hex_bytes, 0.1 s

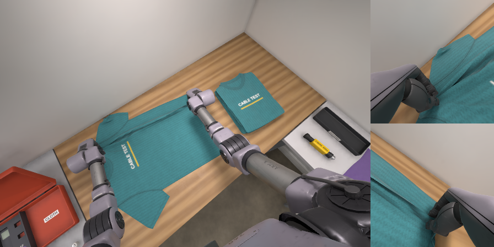R 37 878 482, 0 100 0, -49 0 87, 0, tips 14 36 125, 21 49 125, 5 51 126, -11 47 122, -28 49 110. L -478 878 192, 0 100 0, 49 0 -87, 1, tips 15 -36 125, 21 -51 126, 5 -52 126, -11 -48 122, -28 -48 110. Base. Camera 1694, 0 93 36, 100 0 0

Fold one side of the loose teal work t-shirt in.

800800800800800800FFF8008008008008008008008008008008008008008008008017FC7F5800800800FFF800800800800800800800800800800800800800800800800800800
